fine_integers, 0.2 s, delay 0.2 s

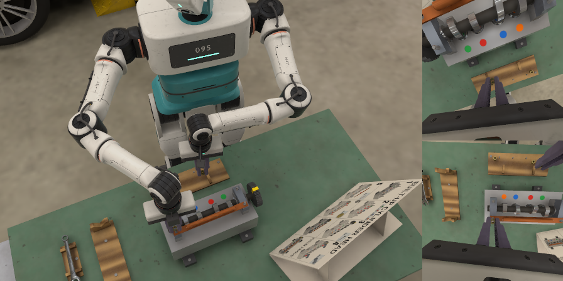R 579 -207 189, 0 -1 -100, -1 100 -1, 12. L 384 -77 115, 0 -1 -100, -9 -100 1, 12. Base. Camera 1039 -197 1342, -52 12 -84, 26 96 -2
57906,-20712,18886,233,-31399,80,1197,38404,-7659,11531,31310,-1371,39,1196,0,0,0

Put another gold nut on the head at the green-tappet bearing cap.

57903,-20689,18898,234,-31397,92,0,44452,-2957,17369,29361,11066,49,20,-3,0,1
